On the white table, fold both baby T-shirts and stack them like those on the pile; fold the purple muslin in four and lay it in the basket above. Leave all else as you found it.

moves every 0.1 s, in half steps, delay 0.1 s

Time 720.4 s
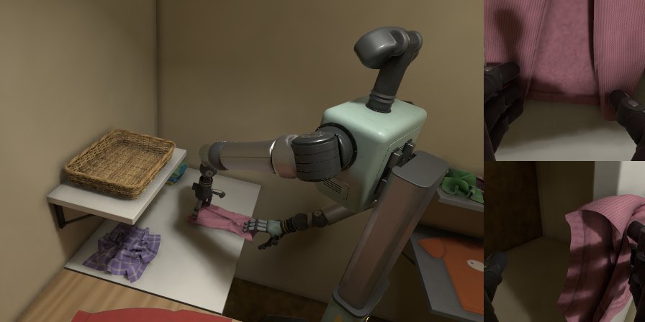C531 R549762518422561513439421510116t500432645i523566647m500566647r477566646e671677509 L486748538490599503475500403087t500554645i523449646m500449647r477450647e505634476

Rr500497501 Lt500477499i500514500m500514500r500514500
Lt500484499i500510500m500510500r500510500
Lt500494499i500506500
Lt500495499i500509499m500508499r500508499
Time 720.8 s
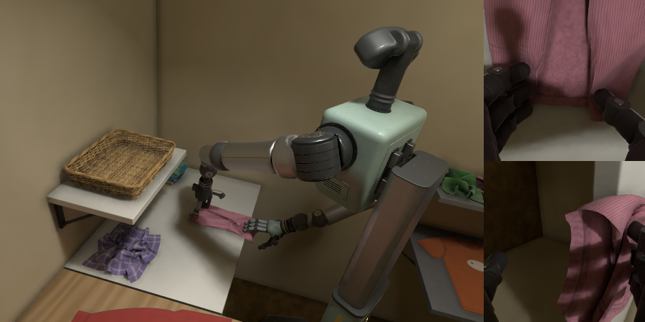C531 R549762518422561513439421510116t500432645i523566647m500566647r477566646e671677509 L486749538490599503475500403057t500536645i523460646m500461647r477461647e506635476

Rr500497502 Lt500498500i500508500
Lt500499500m500505500r500505500
L502500499i500504500m500503500r500503500
Ri500496501 L502502499i500503500
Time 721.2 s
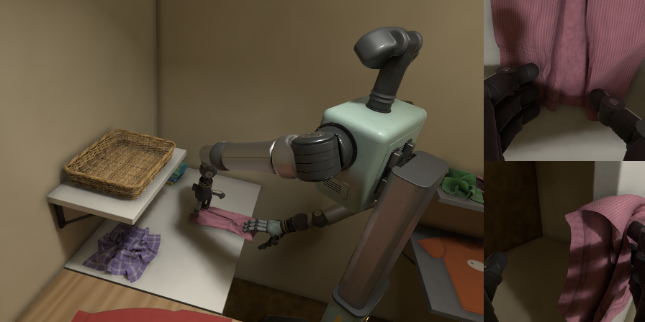C531 R549762518422561513439421510116t500432645i523566647m500566647r477566647e671677509 L486749538490599503475500403048t500534644i523468646m500468646r477468646e506635476

L501504497
L501506497
hold
L501504495m500500501
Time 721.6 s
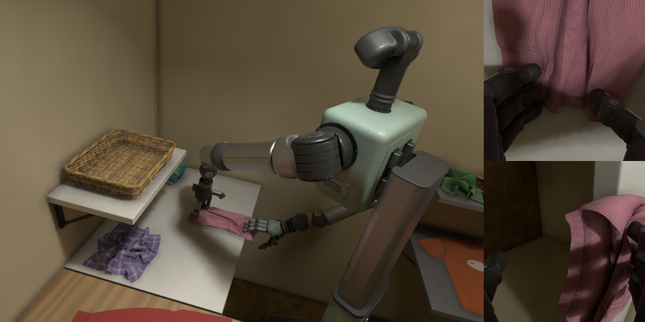C531 R549762518422561513439421510116t500432645i523566647m500566647r477566647e671677509 L486750538490599503475500403046t500534644i523470646m500470646r477470646e507635477

Lt500501501r500501501
Rr500497500
hold
Ri500496500
hold
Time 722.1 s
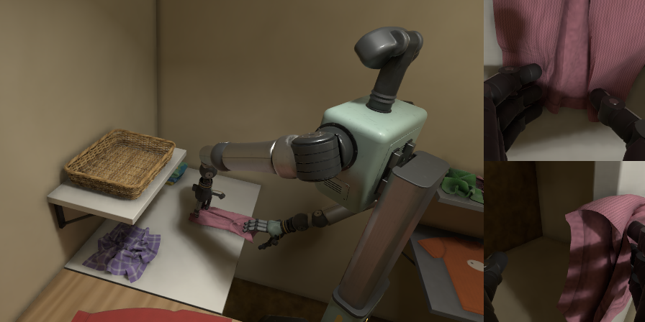C531 R549762518422561513439421510116t500432645i523566646m500566647r477566646e671677509 L486750538490599503475501403047t500535645i523470646m500470647r477470647e506635477

Rm500498500
Lm500501500
Ri500496501
L501498497500500500500
Ri500496502 L501500497t500502500i500498501m500497500r500497500
L501504497498500501500t500505500i500493501m500492500r500492500
Rm500499501 Lt500507500i500489501m500489500r500489500
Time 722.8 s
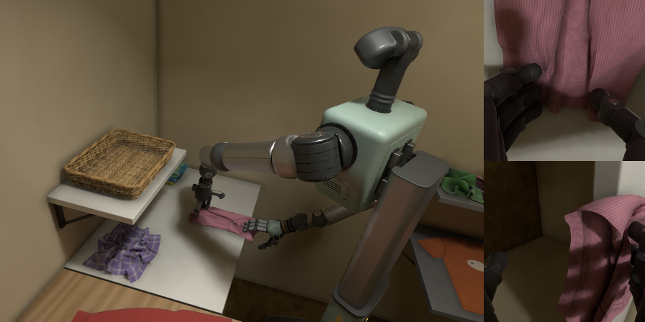C531 R549762518422562513439421510115t500432645i523566646m500566646r477566646e671677509 L486750538490599504475501403047t500535645i523470646m500470646r477469647e506635476

L503502498t500507500i500489501m500489500
L502502499498498501500t500506500i500489501m500491500
Lt500505500i500491501m500493500
L502502499498500501500i500492500
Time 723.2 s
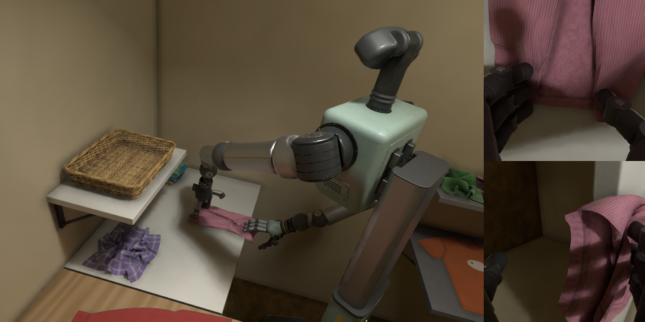C531 R549762518422561513439421510116t500432645i523566647m500566647r477566646e671677509 L486750539490599503475500403065t500542645i523461646m500459646r477460647e507635478

Rm500499500 Lt500503499
hold
Rr500497501 Lt500501500i500498501
L502502496t500495500i500503501m500502500r500502500
Lt500490500i500506501m500505500r500504500
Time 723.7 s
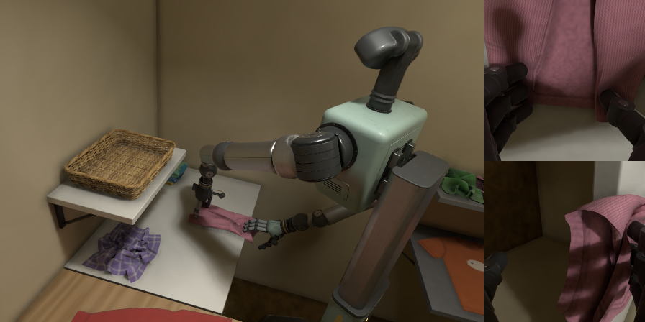C531 R549762518422561513439421510116t500432645i523566647m500566647r477566646e671677509 L486750539490599503475500403070t500545644i523457646m500457646r477460647e508635478

Lt500488499i500507500m500506500r500506499
Li500507500m500506500
Li500507500m500505500r500505500
Lt500498500i500506500m500504500r500504500
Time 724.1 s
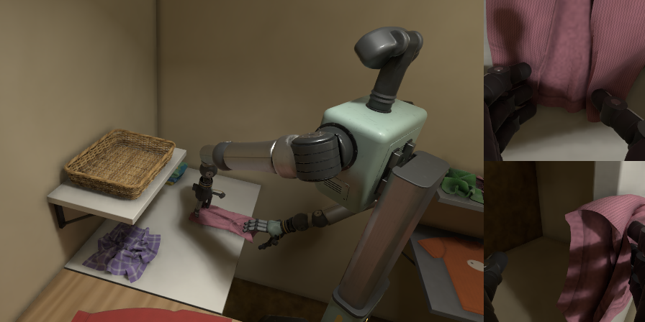C531 R549762518422561513439421510116t500432645i523566647m500566647r477566646e671677509 L486750539490599503475500403055t500535644i523461646m500462646r477465646e508635478

Ri500495501 Lm500503500
hold
Lm500502500
Lr500501500
hold
Lt500501501
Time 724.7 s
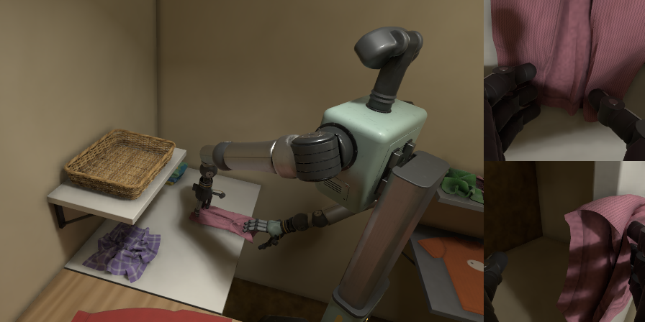C531 R549762518422561513439421510116t500432645i523566647m500566647r477566647e671677509 L486750539490599503475500403050t500534645i523465646m500466646r477469646e508635478

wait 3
Ri500496501 Li500502501
hold
hold
Rr500496502
R502502499 Lt500501500i500501500m500499500r500499500
R503502498i500496500 L504504495t500506501i500496501m500495501r500494501
R506502499 L506504494t500512500i500490500m500489500r500487500
R508502498r500496501 L509502495t500513500i500488500m500488500r500486500
R508502498r500496500 L509502495t500512500i500488501m500488500
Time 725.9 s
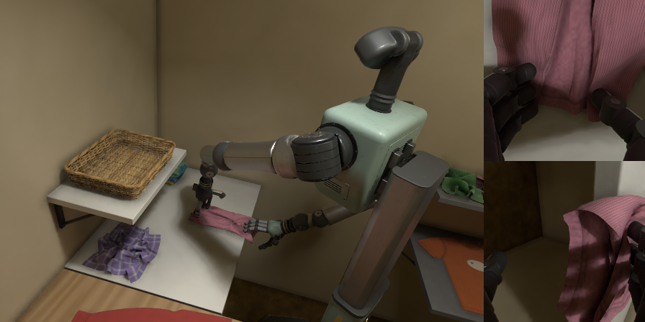C531 R550762517422561513439421510116t500432645i523566646m500566647r477566647e671677509 L486750539490599503475500403058t500538645i523464646m500463647r477464647e508635478

R508502498 L508502498t500510499i500489501m500491500r500494500
R508502498i500497501 L508502498t500507499m500493499
R507502496i500497502 L508502498t500502499i500493500
R507502496 L507504496t500499500m500497500
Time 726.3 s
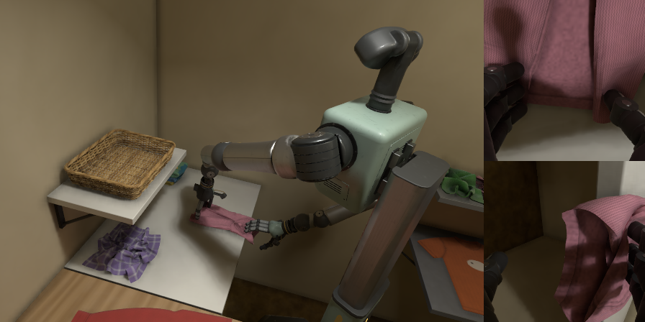C531 R551762517422562513439421510116t500432645i523566646m500566647r477566647e672677509 L488750539490599503475500403081t500550645i523452647m500452647r477454647e507635477

R507500496i500496502 L507504496t500498500i500497500m500499500
L507502496
R503502498
R503502498i500496501 Lt500495501i500503501m500503501r500502500
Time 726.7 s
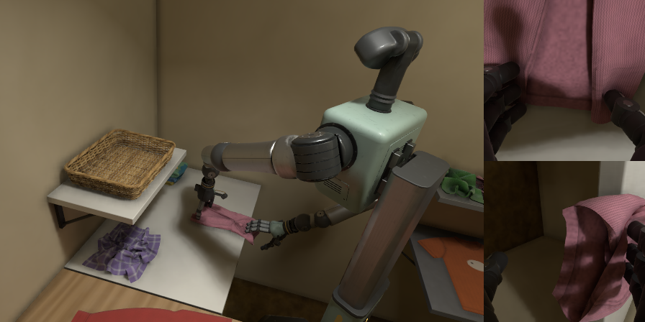C531 R552762517422562513439421510116t500432645i523566647m500566647r477566646e673676509 L489750538490599503475500403082t500549644i523449646m500449646r477453647e507635477

Rr500497501 Lt500491500i500506501m500505501r500505500
Lt500487500i500508501m500507501r500507500
Lm500506500r500505500
Li500508500m500507500r500505500
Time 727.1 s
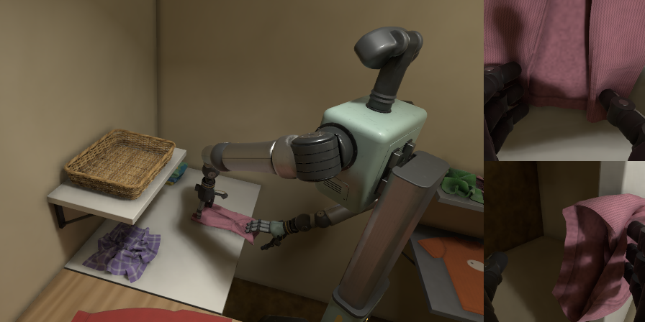C531 R552762517422562513439421510116t500432645i523566647m500566647r477566647e673676509 L489750539490599503475501403072t500543645i523451646m500453647r477457647e507635477

Li500508500m500506500r500505500
Li500508500m500505500
Ri500495500 Lm500504500r500504500
Lm500504500
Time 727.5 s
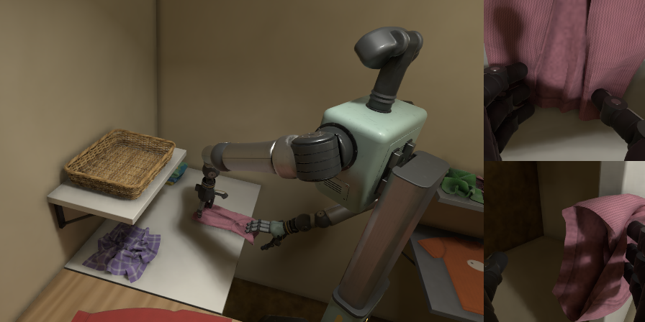C531 R552762517422562513439421510116t500432645i523566647m500566647r477566647e673676509 L489750539490599503475501403060t500536645i523457646m500459647r477462647e507635477

Li500504501
hold
Ri500497501 Li500504500r500501500
R502500499t500502500i500495501m500497501
R503494498t500505500i500493501m500495500r500495500 Li500503500
R503488498i500494501
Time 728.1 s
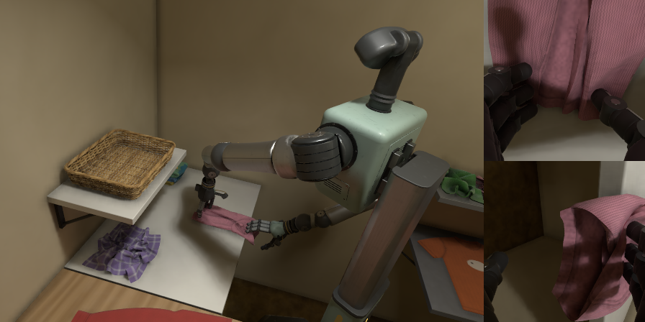C531 R552761517422562513439421510114t500433645i523565646m500565647r477565647e673676509 L489750539490599503475500403056t500536645i523461646m500462647r477465647e507635477

R501484497i500494500m500496500r500495500
R499484498499500503500t500502500m500496500r500495500
R498490501502500511500t500502500i500498500
R498494501504500519500t500502500r500498500
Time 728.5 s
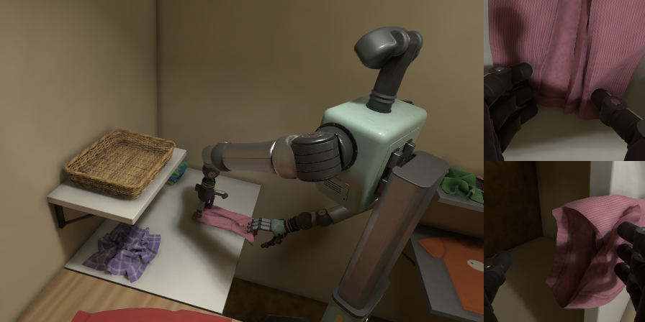C531 R552759517422561513440420510104t500438645i523558647m500560647r477559647e675676509 L489750539490599503475500403056t500536645i523461646m500462647r477465647e507635477

R498496501503502521500i500498500r500498500
R498498501503502521500t500499500i500499500r500499500
R498498501504502523500t500500499
R495498503505500520500t500501500i500501500
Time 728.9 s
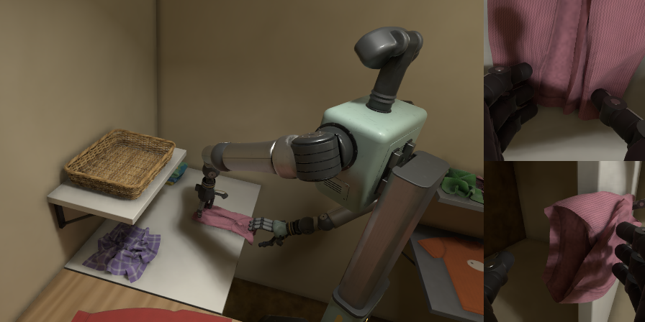C531 R552758518413547515453412509102t500439645i523557647m500558647r477558646e675676508 L489750539490599503475500403056t500536645i523461646m500462647r477465647e507635477

R487498505504502519500
R476496507503502517500t500501500
R473496506504502514500
R473498506504502514500
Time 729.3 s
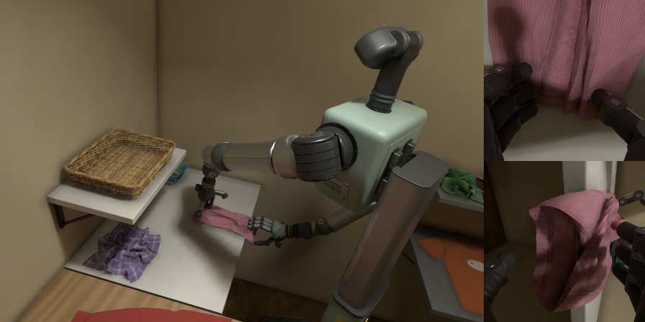C531 R548757519408535517466406507101t500440645i523558647m500558647r477558646e671677506 L489750539490599503475500403056t500536645i523461646m500462647r477465647e507635477

R476498507504502514500
R478496506504500514500
hold
hold
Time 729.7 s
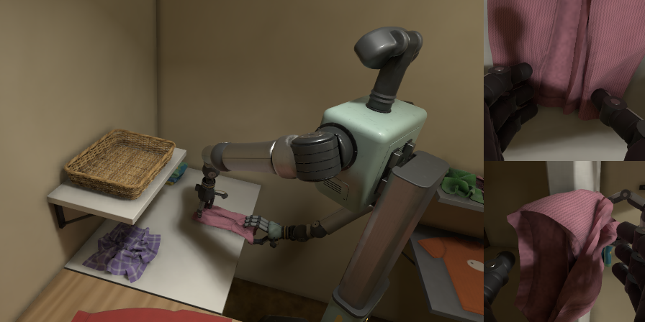C531 R543756521405525519476403505100t500440645i523558647m500558647r477558646e664679505 L489750539490599503475500403056t500536645i523461646m500462647r477465647e507635477

hold
R494498501500502500500t500502500i500498500m500498500r500497500
R486496504t500505500i500495500m500495500r500495500
R489494502r500495500
R497490499i500495500m500495500r500495500
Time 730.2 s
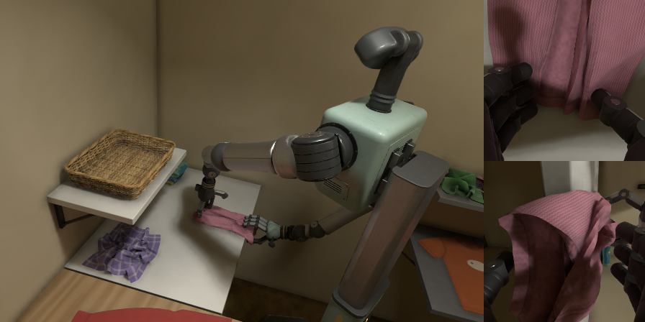C531 R542756521405524520476403505097t500442645i523556647m500557647r477555646e662679505 L489750539490599503475500403056t500536645i523461646m500462647r477465647e507635477

R503488498t500503500i500495500m500495500r500495500
R507490496i500495500m500495500r500495500
R508490498t500503500i500495500m500495500r500495500
R506490499t500504500i500495500m500495500r500495500
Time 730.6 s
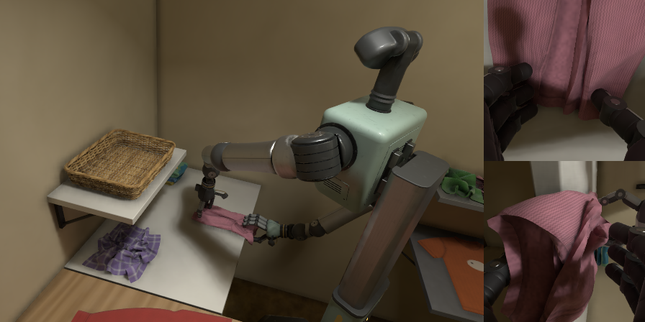C531 R542754521405525520476403505088t500445645i523550646m500551647r477549646e664679505 L489750539490599503475500403056t500536645i523461646m500462647r477465647e507635477

R506488499t500504500i500495500m500495500r500495500
R505488497t500504500i500495500m500495500r500495500
R507488496t500504500i500495500m500495500r500495500
R507490496t500505500i500495500m500495500r500495500
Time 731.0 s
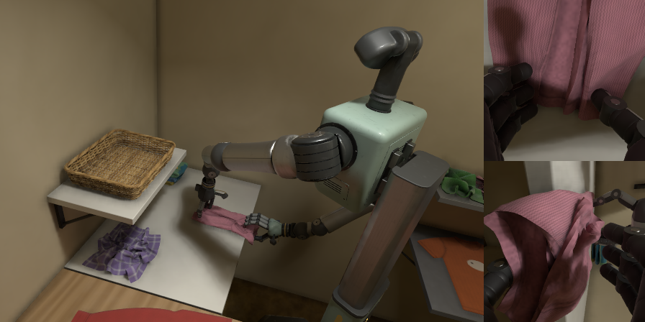C531 R543752521405525520476403505078t500449645i523544646m500545647r477544646e666678505 L489750539490599503475500403056t500536645i523461646m500462647r477465647e507635477

R506492499t500505500i500495500m500495500r500495500
R503490498t500505500i500495500m500495500r500495500
R503490498t500504500i500495500m500495500r500495500
R503492498t500505500i500495500m500495500r500495500
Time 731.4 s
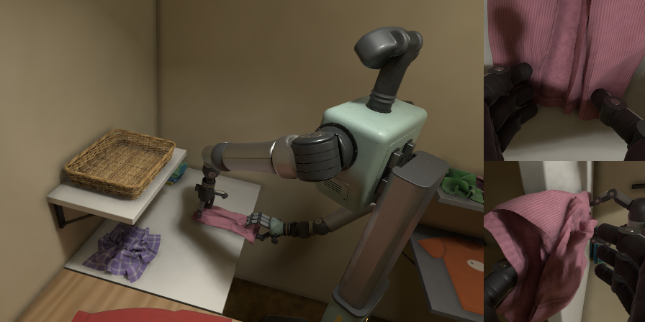C531 R544750520405525520476403505068t500454645i523539646m500539647r477538646e669678505 L489750539490599503475500403056t500536645i523461646m500462647r477465647e507635477

R503492498t500505500i500495500m500495500r500495500
R503494498t500505500i500495500m500495500r500495500
R502496499t500505500i500495500m500495500r500495500
R502496499t500505500i500495500m500495500r500495500
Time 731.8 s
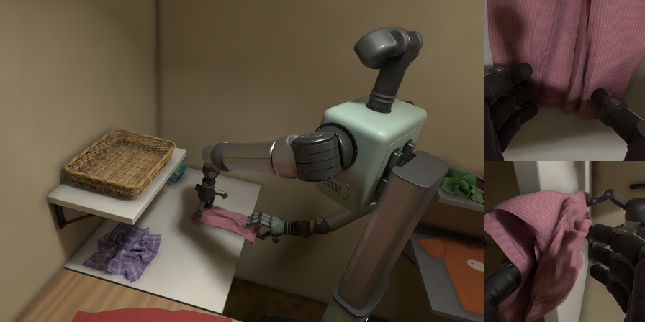C531 R545749520405525520476403505058t500458645i523533647m500534647r477533646e670677505 L489750539490599503475500403056t500536645i523461646m500462647r477465647e507635477

R502496499499500498500t500505500i500495500m500495500r500495500
R502498499498500497500t500505500i500495500m500495500r500495500
R501500497498500497500t500505500i500495500m500495500r500495500
R501502497500500496500t500505500i500495500m500495500r500495500
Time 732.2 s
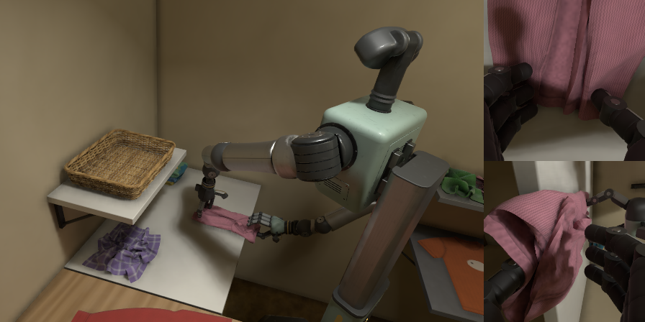C531 R545748520405526519475403506047t500464645i523528647m500528647r477527646e671677506 L489750539490599503475500403056t500536645i523461646m500462647r477465647e507635477

R499504498499500494500t500505500i500495500m500495500r500495500
R500504500498500492500t500505500i500495500m500495500r500495500
R500502500499500491500t500505500i500495500m500495500r500495500
R501504497499500491500t500506500i500495500m500495500r500495500
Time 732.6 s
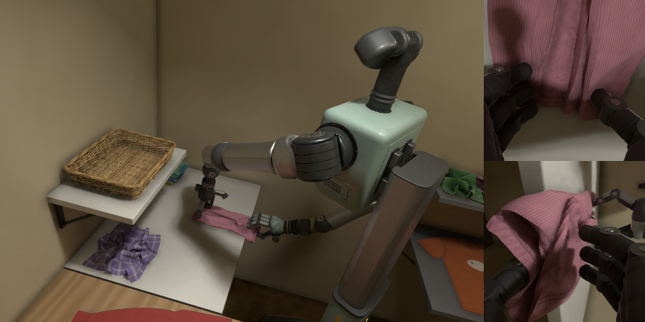C531 R545749520407530519470405507036t500469645i523522647m500522647r477521646e671677506 L489750539490599503475500403056t500536645i523461646m500462647r477465647e507635477

R501504497499500491500t500506500i500495500m500495500r500495500
R501504497498500492500t500506500i500495500m500495500r500495500
R502504499498500492500t500506500i500495500m500495500r500495500
R502506499499500494500t500506500i500495500m500495500r500495500
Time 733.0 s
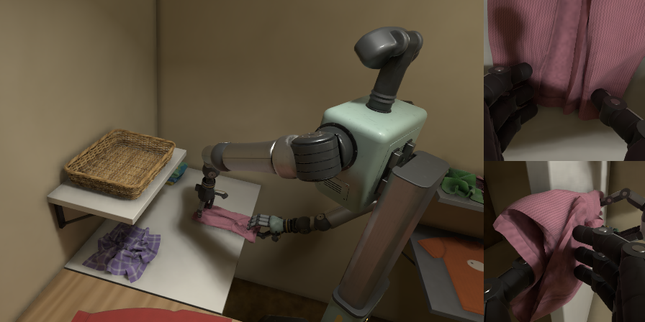C531 R545750520409536519464407508024t500475645i523516647m500517647r477516647e672677506 L489750539490599503475500403056t500536645i523461646m500462647r477465647e507635477

R502504499500500496500t500506500i500495500m500495500r500495500
R502504499500500496500t500506500i500495500m500495500r500495500
Rt500506500i500495500m500495500r500495500
R502502499t500506500i500494500m500494500r500494500
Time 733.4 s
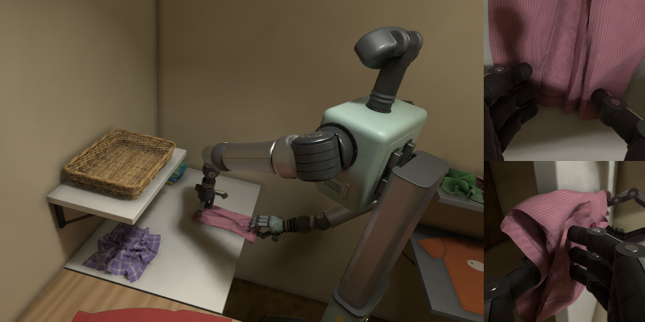C531 R546752520410540518460409508012t500481645i523511647m500511647r477511647e672677507 L489750539490599503475500403056t500536645i523461646m500462647r477465647e507635477

Rt500506500i500494500m500494500r500493500
Rt500506500i500493499m500493499r500492499
Rt500507500i500492499m500492499r500491499
Rt500507499m500496498r500496498
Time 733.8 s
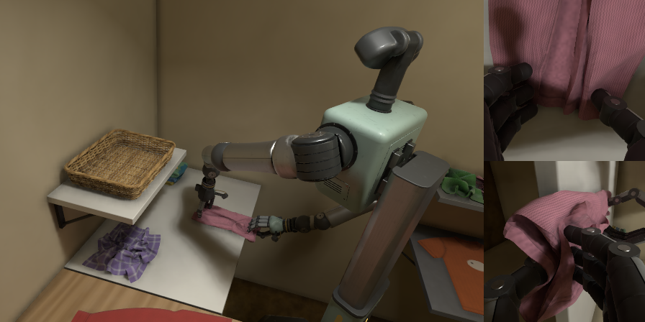C531 R546751520410540519461408508005t500486646i523507648m500509648r477509649e672677507 L489750539490599503475500403056t500536645i523461646m500462647r477465647e507635477

Rt500507497i500494498m500493497r500492497
Rt500514494i500490496m500488495r500488495
Rt500520490i500487494m500484494r500484494
Rt500520490i500487494
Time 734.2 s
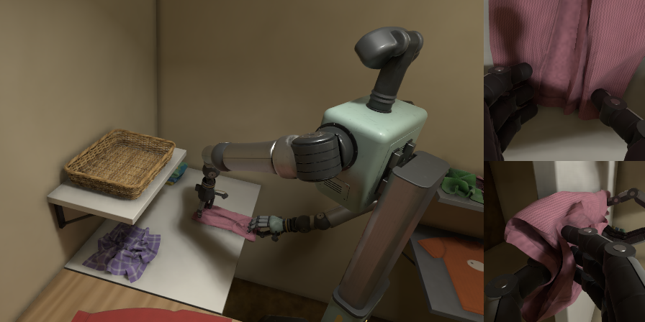C531 R545751520410540519461408508003t500488646i523505648m500509649r477507649e672677507 L489750539490599503475500403056t500536645i523461646m500462647r477465647e507636477

hold
Rr500486493
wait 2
L501498497500500500500
hold
L499500498
